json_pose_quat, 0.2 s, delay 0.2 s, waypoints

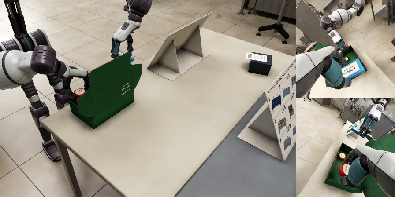R 614 -82 926, 0 -1 -100, 11 99 -1, 50, tips 22 25 153, 30 95 155, 6 94 154. L 637 182 1011, 6 0 -100, -1 100 0, 51, tips 21 -24 153, 30 -95 155, 6 -96 154. Base. Camera 1442 -534 1618, -52 57 -63, 74 67 0
{"right": {"position": [0.614, -0.082, 0.926], "rotation": [0.000, -0.054, -0.999, 0.004], "gripper": 0.050, "thumb": [0.022, 0.025, 0.153], "index": [0.030, 0.095, 0.155], "middle": [0.006, 0.094, 0.154]}, "left": {"position": [0.637, 0.182, 1.011], "rotation": [0.030, -0.004, 1.000, -0.001], "gripper": 0.051, "thumb": [0.021, -0.024, 0.153], "index": [0.030, -0.095, 0.155], "middle": [0.006, -0.096, 0.154]}, "base": [0.000, 0.000, 0.000]}

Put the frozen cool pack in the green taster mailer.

{"right": {"position": [0.614, -0.042, 0.920], "rotation": [0.001, 0.000, -1.000, 0.004], "gripper": 0.036, "thumb": [0.023, 0.044, 0.149], "index": [0.030, 0.082, 0.152], "middle": [0.006, 0.087, 0.152]}, "left": {"position": [0.637, 0.185, 0.962], "rotation": [0.033, 0.000, 0.999, -0.001], "gripper": 0.036, "thumb": [0.023, -0.045, 0.149], "index": [0.029, -0.080, 0.152], "middle": [0.006, -0.090, 0.153]}, "base": [0.000, 0.000, -0.001]}
